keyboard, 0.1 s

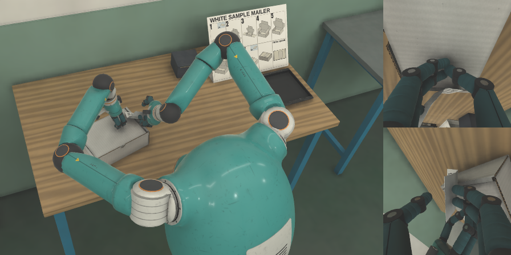R -72 1184 1108, -42 68 60, -2 66 -76, 32, tips 0 -34 146, 12 16 146, -12 16 147. L -170 1226 1086, 16 98 13, -64 0 76, 0, tips 0 4 143, 12 -4 145, -12 -6 146. Base. Camera 2123, 7 75 66, 100 -10 0

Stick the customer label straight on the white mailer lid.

R> a1 f1 s1 k4 q1
